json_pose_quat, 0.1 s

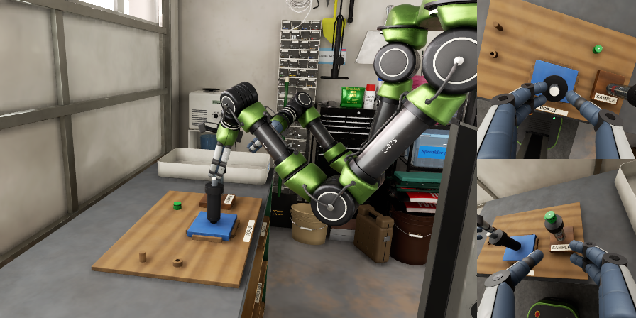R 513 -230 1016, 69 21 -69, 10 -98 -19, 40, tips 0 -29 145, 12 28 146, -12 28 146. L 593 0 992, 26 1 -96, 17 -99 3, 28, tips 0 23 146, 12 -22 146, -12 -23 147. Base. Camera 381 1000 1295, 14 -96 -25, -99 -15 3
{"right": {"position": [0.513, -0.230, 1.016], "rotation": [0.109, -0.920, -0.012, -0.376], "gripper": 0.040, "thumb": [0.000, -0.029, 0.145], "index": [0.012, 0.028, 0.146], "middle": [-0.012, 0.028, 0.146]}, "left": {"position": [0.593, 0.000, 0.992], "rotation": [0.005, 0.987, 0.086, 0.134], "gripper": 0.028, "thumb": [0.000, 0.023, 0.146], "index": [0.012, -0.022, 0.146], "middle": [-0.012, -0.023, 0.147]}, "base": [0.000, 0.000, 0.000]}

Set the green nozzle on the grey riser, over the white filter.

{"right": {"position": [0.554, -0.211, 1.033], "rotation": [0.101, -0.939, 0.000, -0.328]}, "left": {"position": [0.586, 0.028, 1.018], "rotation": [0.024, 0.983, 0.070, 0.170], "gripper": 0.029, "thumb": [0.000, 0.023, 0.145], "middle": [-0.012, -0.022, 0.147]}}
